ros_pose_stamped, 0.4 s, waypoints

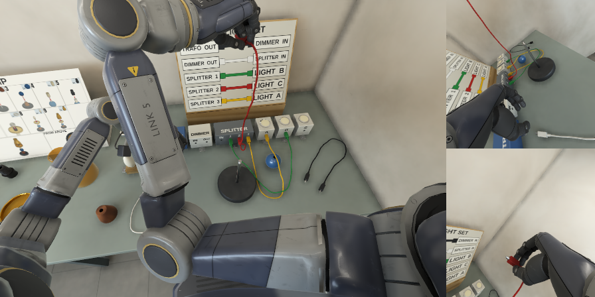R 480 -104 487, 30 -57 -76, 36 -67 65, 6, tips 15 34 124, 23 56 126, 6 52 124, -10 43 56, -22 42 51. L 479 108 127, 0 0 -100, -12 99 0, 28, tips 15 -25 125, 24 -68 126, 6 -69 125, -10 -40 66, -21 -39 60. Base. Camera 104 -9 688, 54 -8 -84, -14 -99 0
right_pose: {position: {x: 0.4800, y: -0.1041, z: 0.4869}, orientation: {x: 0.910, y: 0.229, z: 0.083, w: 0.336}}
right_gripper: {position: 0.0056}
right_thumb: {thumb_x: 0.0152, thumb_y: 0.0336, thumb_z: 0.1244}
right_index: {index_x: 0.0234, index_y: 0.0561, index_z: 0.1257}
right_middle: {middle_x: 0.0065, middle_y: 0.0524, middle_z: 0.1243}
right_ring: {ring_x: -0.0097, ring_y: 0.0429, ring_z: 0.0561}
right_little: {little_x: -0.0218, little_y: 0.0417, little_z: 0.0512}
left_pose: {position: {x: 0.4787, y: 0.1081, z: 0.1271}, orientation: {x: 0.060, y: -0.998, z: -0.002, w: 0.000}}
left_gripper: {position: 0.0284}
left_thumb: {thumb_x: 0.0147, thumb_y: -0.0250, thumb_z: 0.1247}
left_index: {index_x: 0.0235, index_y: -0.0682, index_z: 0.1256}
left_middle: {middle_x: 0.0063, middle_y: -0.0686, middle_z: 0.1253}
left_ring: {ring_x: -0.0099, ring_y: -0.0402, ring_z: 0.0657}
left_little: {little_x: -0.0214, little_y: -0.0392, little_z: 0.0595}
base: {forward: 0.0000, left: 0.0000, turn_left: 0.000}

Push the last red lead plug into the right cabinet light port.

right_pose: {position: {x: 0.4792, y: -0.1034, z: 0.4876}, orientation: {x: 0.909, y: 0.230, z: 0.085, w: 0.336}}
right_gripper: {position: 0.0000}
right_thumb: {thumb_x: 0.0163, thumb_y: 0.0467, thumb_z: 0.1204}
right_index: {index_x: 0.0224, index_y: 0.0491, index_z: 0.1237}
right_middle: {middle_x: 0.0055, middle_y: 0.0494, middle_z: 0.1233}
right_ring: {ring_x: -0.0098, ring_y: 0.0431, ring_z: 0.0560}
right_little: {little_x: -0.0212, little_y: 0.0409, little_z: 0.0520}
left_pose: {position: {x: 0.4781, y: 0.1083, z: 0.1273}, orientation: {x: 0.060, y: -0.998, z: -0.001, w: 0.000}}
left_gripper: {position: 0.0285}
left_thumb: {thumb_x: 0.0148, thumb_y: -0.0249, thumb_z: 0.1246}
left_index: {index_x: 0.0235, index_y: -0.0687, index_z: 0.1256}
left_ring: {ring_x: -0.0100, ring_y: -0.0401, ring_z: 0.0652}
left_little: {little_x: -0.0212, little_y: -0.0392, little_z: 0.0596}
